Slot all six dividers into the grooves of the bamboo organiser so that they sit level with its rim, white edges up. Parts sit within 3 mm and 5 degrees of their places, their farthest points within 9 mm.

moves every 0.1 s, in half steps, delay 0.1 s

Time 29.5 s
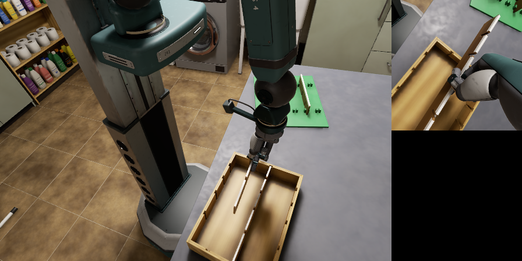C547 R517633329468579448547561564000t538573598i521554626m505540564e502491355

R446536433500506500500
R470538458
R488530482
R499514498
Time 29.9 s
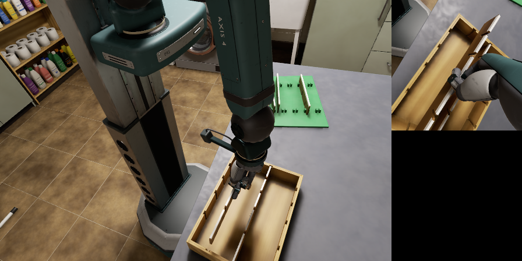C547 R507639317466579450548561563000t538573598i521554626m505540564e498497346

hold
hold
R500500500500502500500
hold
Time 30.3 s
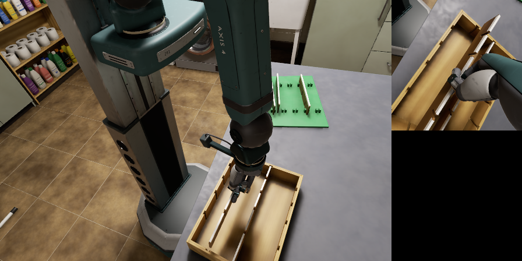C547 R507640317466579450549561563000t538573598i521554626m505540564e499497346

hold
R498506501498498499500
R493512502497498497500
R491514502495500496500
